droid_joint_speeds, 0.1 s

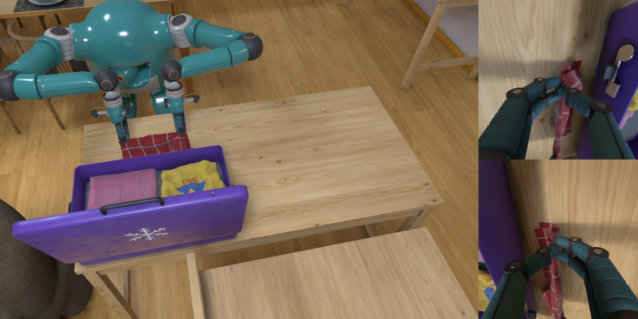R joints 126 53 -77 116 -91 89 91, 471 -46 81, 21 -1 -98, -98 0 -21, 0, tips 0 -7 144, 12 4 146, -12 3 146. L joints 117 74 -71 126 -91 87 79, 470 161 82, 22 -1 -98, 98 0 22, 0, tips 0 7 145, 12 -6 146, -12 -4 146. Torso joints 328. Base. Camera 1424 168 1097, -60 14 -79, 21 98 1

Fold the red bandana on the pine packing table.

[-0.05, -0.01, -0.05, 0.29, -0.19, -0.04, 0.30, 1.00, 0.000, 0.000, 0.000, 0.000, 0.000, 0.000, 0.000, 0.000, 0.000, -0.08, 0.04, -0.03, 0.28, -0.20, -0.05, 0.23, 1.00, 0.000, 0.000, 0.000, 0.000, 0.000, 0.000, 0.000, 0.000, 0.000, 0.000, 0.000, 0.000, 0.00]
